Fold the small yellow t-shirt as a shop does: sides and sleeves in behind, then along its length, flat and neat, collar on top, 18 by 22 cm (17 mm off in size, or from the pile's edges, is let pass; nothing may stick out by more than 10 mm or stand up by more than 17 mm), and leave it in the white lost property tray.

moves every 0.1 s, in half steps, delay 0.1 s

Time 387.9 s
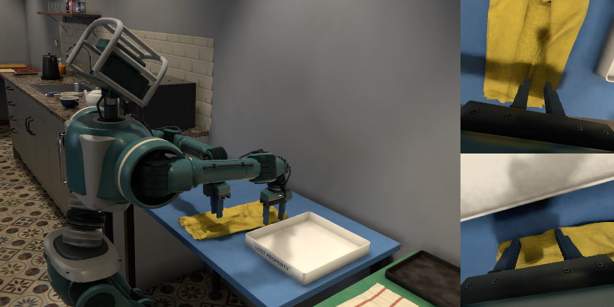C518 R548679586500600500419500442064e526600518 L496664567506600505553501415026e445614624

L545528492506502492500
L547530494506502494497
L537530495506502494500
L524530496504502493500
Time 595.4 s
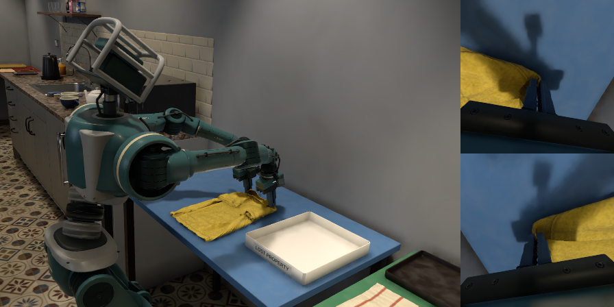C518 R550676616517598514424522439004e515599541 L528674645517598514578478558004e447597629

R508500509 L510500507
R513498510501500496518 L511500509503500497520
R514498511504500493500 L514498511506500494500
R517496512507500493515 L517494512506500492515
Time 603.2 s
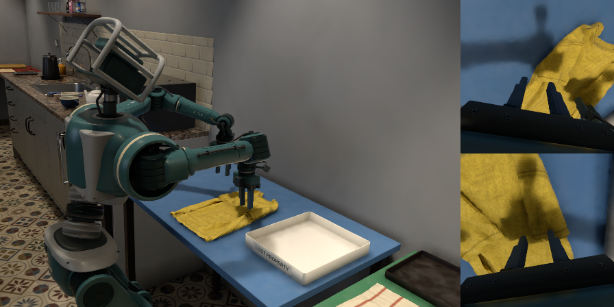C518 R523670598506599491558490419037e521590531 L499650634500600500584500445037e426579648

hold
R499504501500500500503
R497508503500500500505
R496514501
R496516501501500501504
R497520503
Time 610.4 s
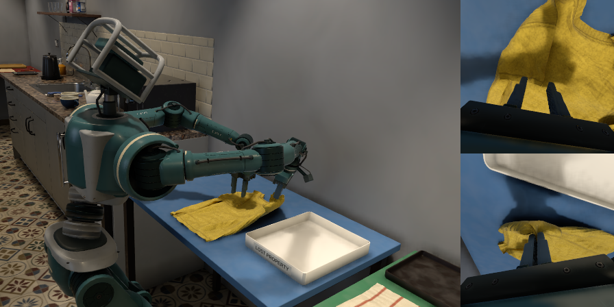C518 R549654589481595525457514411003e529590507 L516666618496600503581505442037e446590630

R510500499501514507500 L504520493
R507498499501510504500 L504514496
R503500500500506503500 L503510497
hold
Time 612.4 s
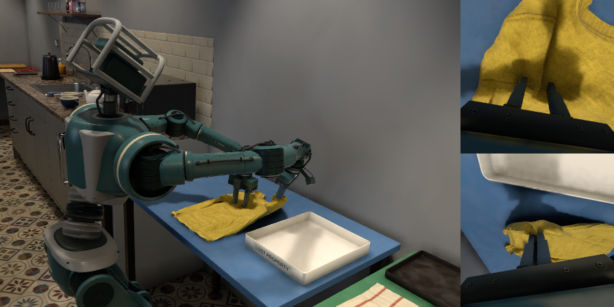C518 R551654588479594527449513415003e529591507 L518677616495600504581507442037e450598625

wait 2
L497500503500500500494
L493500504501500501490
L493500504503500503500
R500500500500502500500 L494500506503500506491
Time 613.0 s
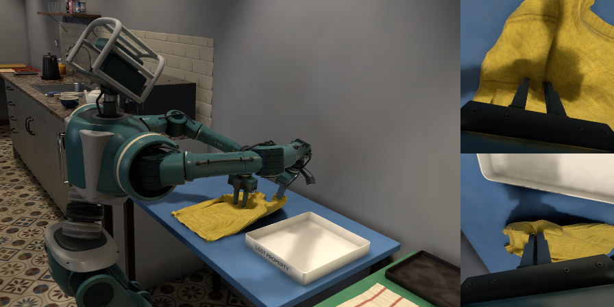C518 R551654588479594527449513415003e529591507 L517677617494600504581507442027e450598626

L496498504504500507500
L493500504504500507494
L493500504506500506500
L494500506506500506496
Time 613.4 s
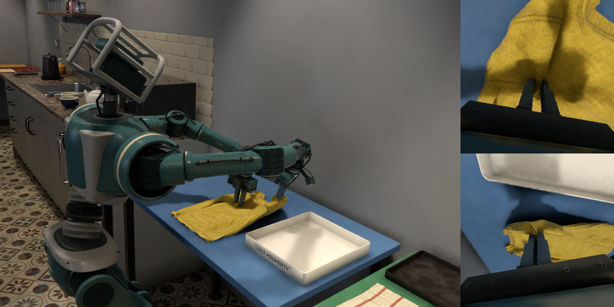C518 R551654588479594527448513416003e529591507 L516677618490599507581512443012e451598624

L496498504
L494500503500500503495
L494500506
L494500503
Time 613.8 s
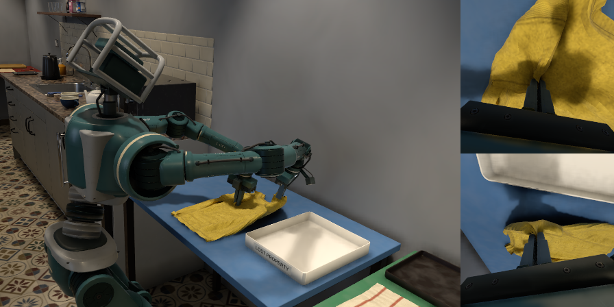C518 R551654588479594527448513416003e529591507 L515676619487599509581516443002e451598623

hold
hold
hold
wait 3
L501494501500498497500
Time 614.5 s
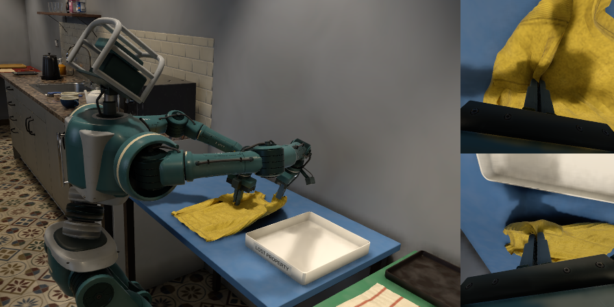C518 R551654588479594527448513416003e529591507 L514676619487599509581516443002e450598624

L501488501499498493500
L501478501497494489500
L501472501496490487500
L504468504494484489500
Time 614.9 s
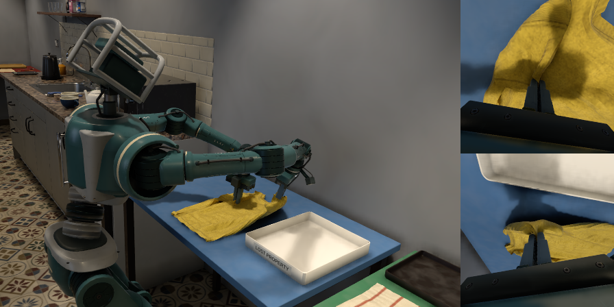C518 R551654588479594527448513416003e529591507 L514674619491599508582512444002e449595627

L507466507493478490500
L511464509493474493500
L515464513493472493500
L515466513494472494500
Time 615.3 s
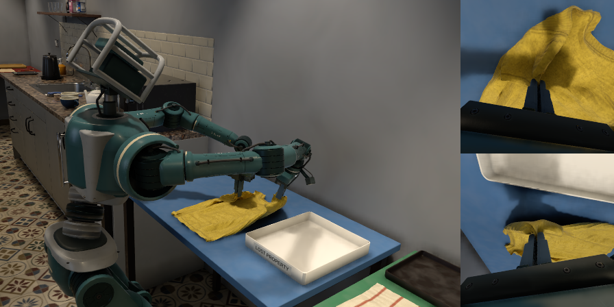C518 R551654588479594527448513416003e529591507 L515667621498600503590503457002e446591631

L514470514496470493500
L514472514497472494500
L514476514499474496500
L513482510499476496500
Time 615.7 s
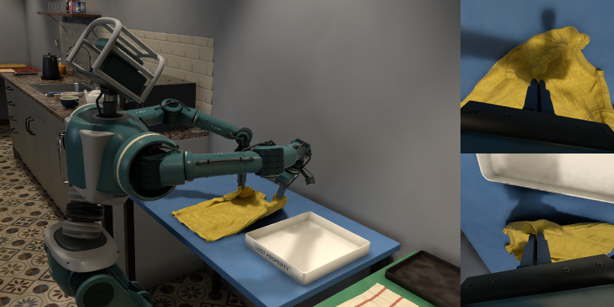C518 R551654588479594527448513416003e529591507 L519660623502600499597498476002e445589632

L511486509499480496500
L507490507500486497500
L504494504501490499500
hold
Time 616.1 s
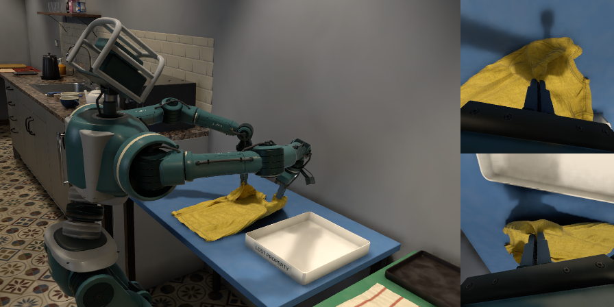C518 R551654588479594527448513416003e529591507 L521657625505600499599495490002e445588632

L501498501
hold
hold
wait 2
L500498503499498499500
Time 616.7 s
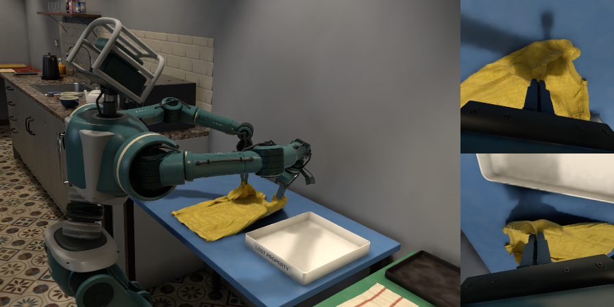C518 R551654588479594527448513416003e529591507 L521657626505600500600495492002e445587632

L497494506499496499500
L496488513496494499500
L493484518494492497500
R501502501 L491480525493490496500
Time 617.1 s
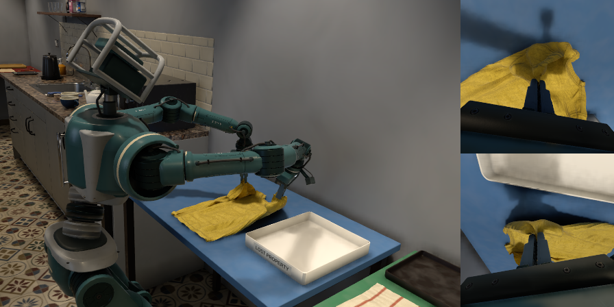C518 R551654588479594527448513416003e529591507 L520655627506600498600494495002e444587633

L488480528493488496500
L485482531490486496500
R501500501 L484486532490486496500
L483490534489486494500e470494529
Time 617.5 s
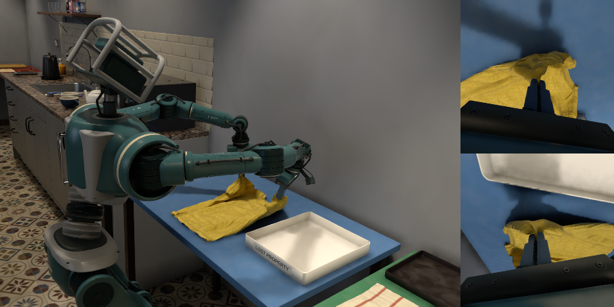C518 R551655589479594527448513416003e529591507 L518651633510599493599491505002e439585638

R501500501 L480496534489486494500e470494529
R503500500 L478500535487484496500
L477502536487484496500
R503502503 L475506535486486497500
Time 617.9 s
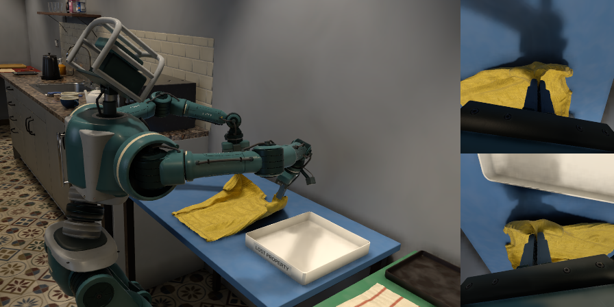C518 R552655589479594527448513416003e529591508 L514650641514598486598488516002e432584644

R503502503 L476506532487488496500
L478508529487490496500
R501500501 L480508525489492497500
R503500503 L483512522490494498500
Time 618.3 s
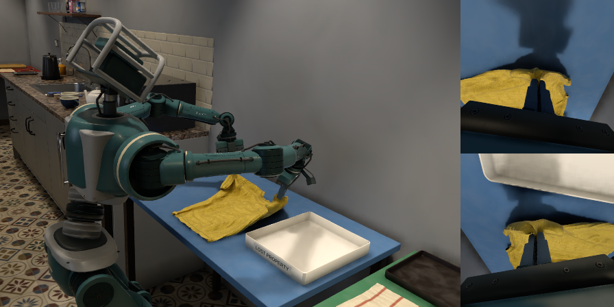C518 R552655589479594527448513416003e529591508 L509651647519596478596487525002e425586650

R503502503 L486512520492496497500
L489510514
L493506510497498500500
L497502503
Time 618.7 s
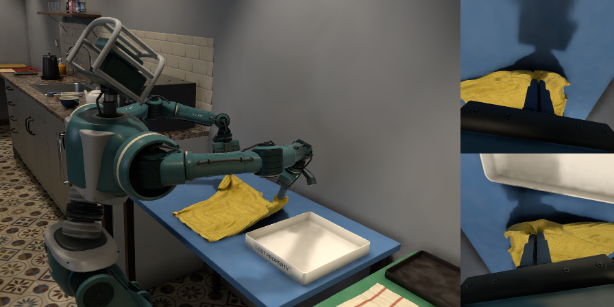C518 R553655590479594527448513416003e529592509 L506654651521594474595487528002e422589653

hold
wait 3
R503500500
hold
R500500500
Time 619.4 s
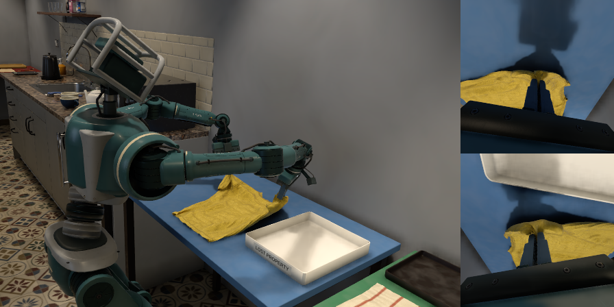C518 R553655590479594527448513416003e529592509 L506654651521594473595487529002e422589653

hold
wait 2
L503498497
L504494496
L509490492500498500500
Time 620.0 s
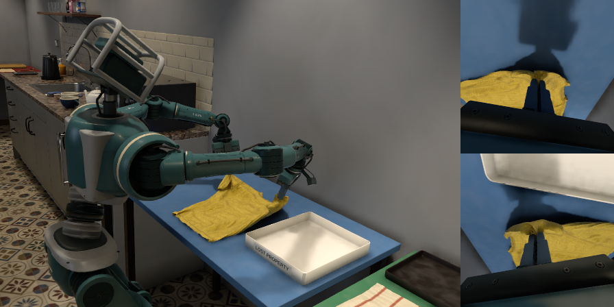C518 R553655590479594527448513416003e529592509 L506654651521594473595487529002e422589653

L511490489
R501502499 L514488486503498500500
L516486482
R503502497499502501500 L520482478504498501500
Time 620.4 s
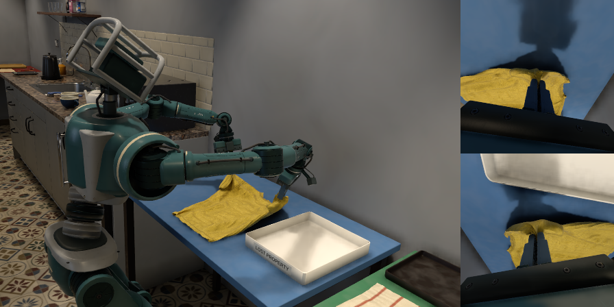C518 R553655590479594527448513416003e529592509 L508651649521594474595487530002e423588651

L524482473504498501500
R501502499 L529486472506496500500
R504502499500502500500 L530490468506496500500
R504504499 L533496465506496500500
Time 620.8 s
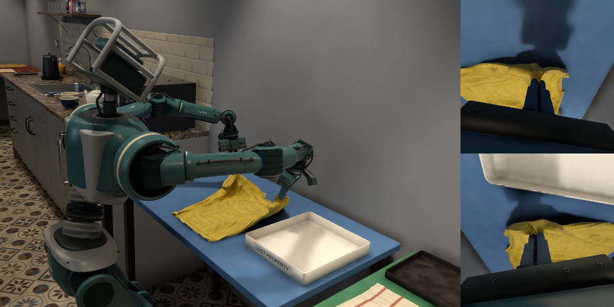C518 R553656589479594527447512416003e529592509 L513648644521595477594487531002e427586648

R506504497 L536500459504498501500
R504504496501502499500 L537504458504498501500
R504504496 L539506457506496500500
R503504497501502499500 L539508457506496500500
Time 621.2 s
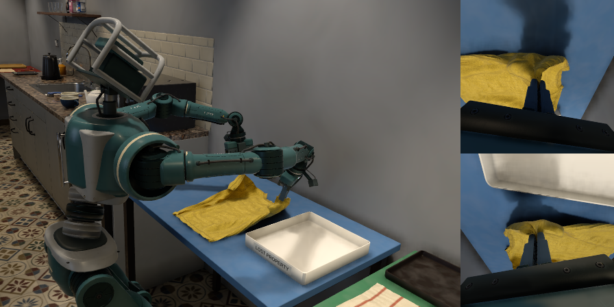C518 R554656589479594527446513417003e529593509 L520648636520596481594487532002e435585643

R504504499500502500500 L539510457506496500500
R506506497500502500500 L539514459506496500500
R504506496503502500500 L536520462
R504504496 L534526464504498499500
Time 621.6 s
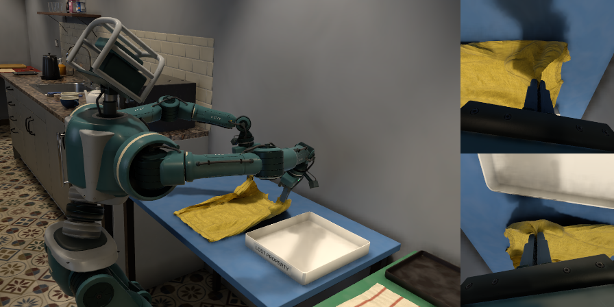C518 R555657588480594528446513417003e529593508 L528650627520597486593486534002e443587634

R504504496 L533534465504498499500
R506504497501502501500 L530538468506498500500
R506504497 L527540471504498499500
R504504496500504500500 L524540473
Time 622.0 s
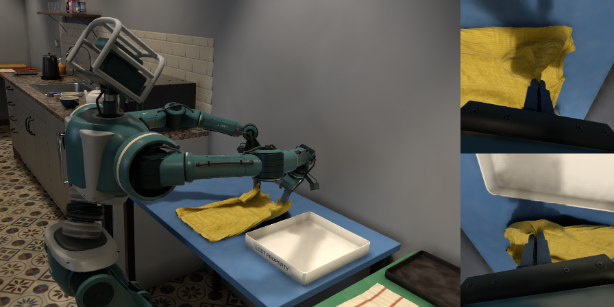C518 R556658587480593530445514418003e529594507 L535657620520597489592485535002e449592626

R503502497 L520538478503500497500
R501502499500502500500 L516538482
R503502500 L513538485503500497500
L510534487
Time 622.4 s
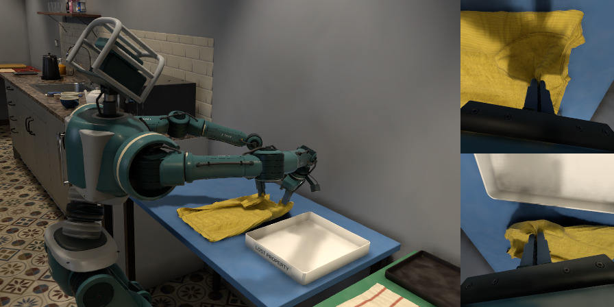C518 R557659587481593530443515419003e529594506 L539665615522597491592483535002e453598618

R503502500 L507528490
R503500497500502500500 L504522493
L504518496
R501500499 L504516496
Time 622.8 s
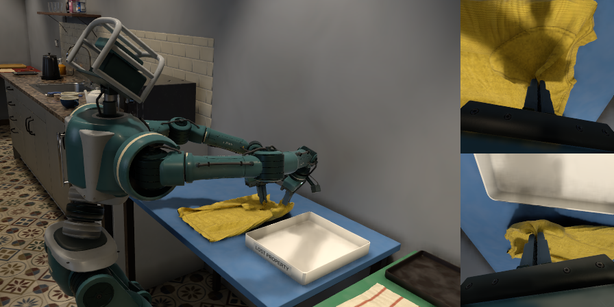C518 R557659586481593530443514419003e529595506 L541671612522597491592482535002e455603614

L503512497
hold
hold
hold
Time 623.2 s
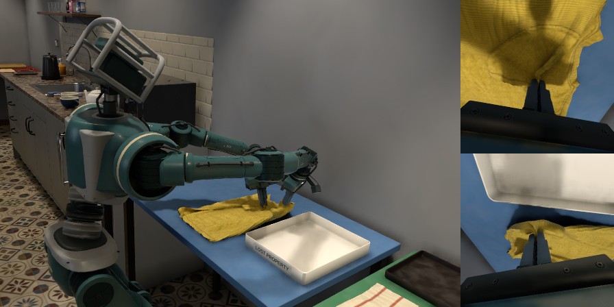C518 R558659586481593530443515419003e529595506 L541674612522597491592482535002e456605612

hold
L503500500499500499500
L504500499
R501500501 L506500497499498496500
R500500503501502501500 L509500497497498494500
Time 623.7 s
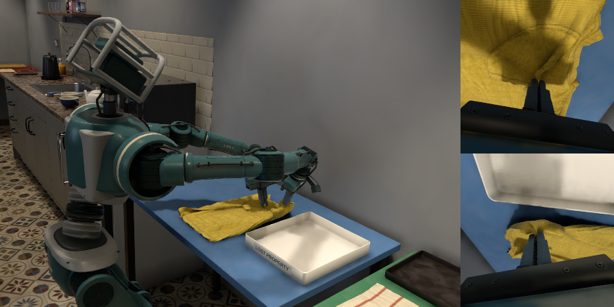C518 R558659586481593530443515419003e529595506 L542674612523597490592482535002e456605611

L511500497497498491500
R499498501501502504500 L513500493496498490500
R500498503 L513500496496496490500
R500498503501502501500 L511502497496496490500
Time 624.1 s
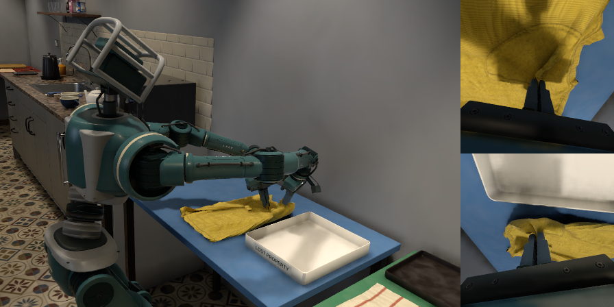C518 R558659587479593532441514420003e529595506 L544673611529595489590477537002e455605613

R500500503501502501500 L511504494496496490500
L510504496497498491500
R499500501500502503500 L507504499499498493500
L504504499
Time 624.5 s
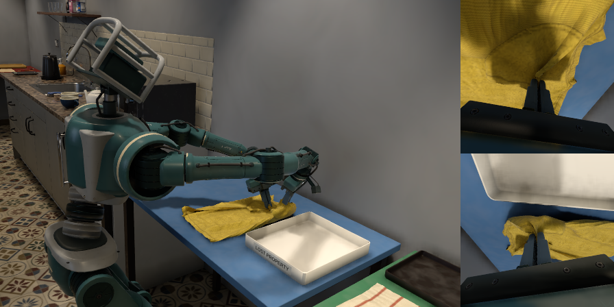C518 R558659587479592532440514421003e529595507 L546674610535593487587472540002e454605616

hold
hold
hold
L506500503500500500510
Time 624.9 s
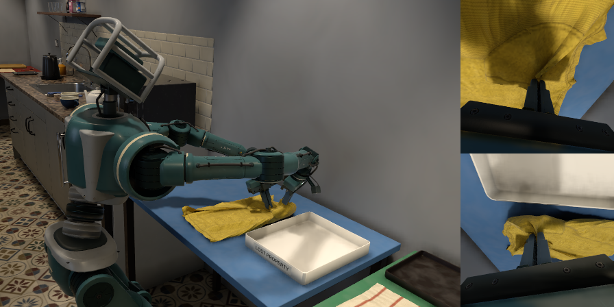C518 R557659587478592532440514421003e529595507 L547674610537592487587471540002e454605616

L508500506501500499520
L511500509501500496500
L513498510504500493509
L513498510506500492500
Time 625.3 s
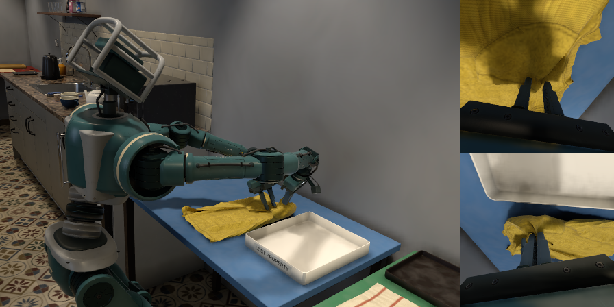C518 R557659587478592532440514421003e529595507 L549674611538592488586469540024e454606614

L514498509507500493500
L513498513506500494500
L510496510
L506494509501500499500
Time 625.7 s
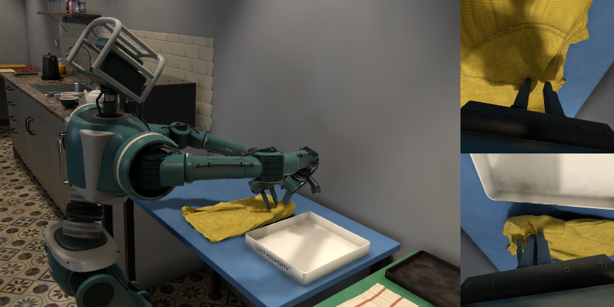C518 R557659587478592532440514421003e529595507 L551674613542590492585464539024e455607614

L501490501
L499482504
L496474507503502500503
L493468510504502501500
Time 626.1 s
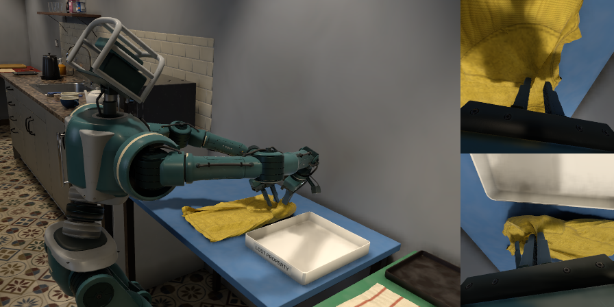C518 R557659587478592532440514421003e529595507 L551671614543590492585463538024e455606614

L490464510504504504500
L480460511503506506500
L469458511503508509500
L455456514506510511500
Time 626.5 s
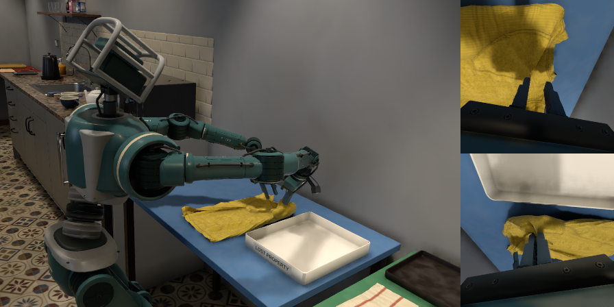C518 R557659587478592533440514421003e529595507 L548663616540592494587465534027e453599619

L442456509506512511503
L432462508506514511500e461436552
L426470508504514513500
L424480505505518514500
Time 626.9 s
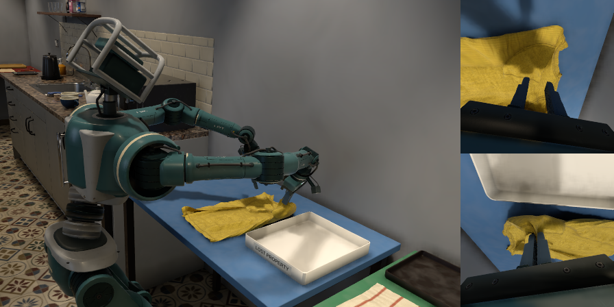C518 R557659587478592532440514421003e529596507 L536655618532595495592470525030e447588629

L422488503507522513500
L418494499506528511500
L412496499506532511503
L411496495506532511500
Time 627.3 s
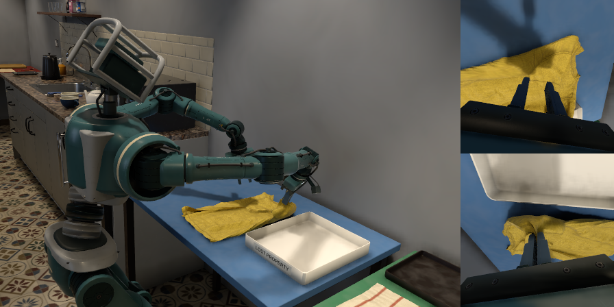C518 R557659587478592533440514421003e529596507 L519652619523597494597477507031e437579638

L410496493507532513500
L411498489507532513500
L414498486506534511500
L420498481504534510500
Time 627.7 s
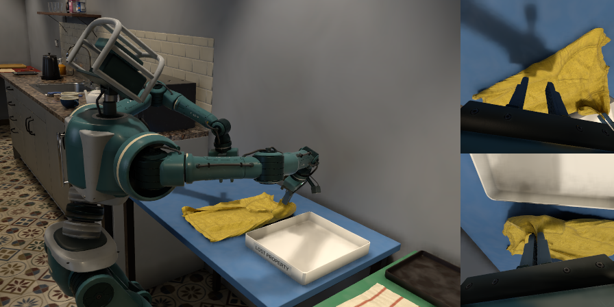C518 R557659587478592533440514421003e529596507 L501652617514599495597485483033e428573645

L428500478506532509504
L438502477506530509500
L444502477504528507500
L449500477503526506500
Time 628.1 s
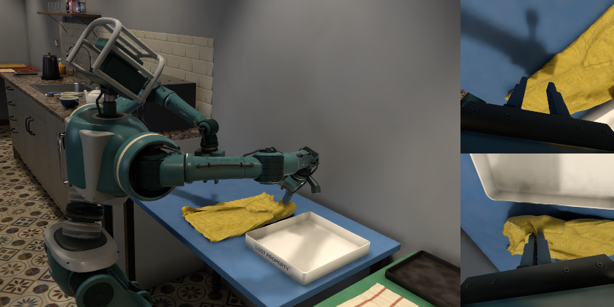C518 R557659587478592532440514421003e529596507 L486652613508600497592492461037e421570648

L449502477503526506500
L455502477503524506500
L459502478503522506500e494486497
L466502480503520506503
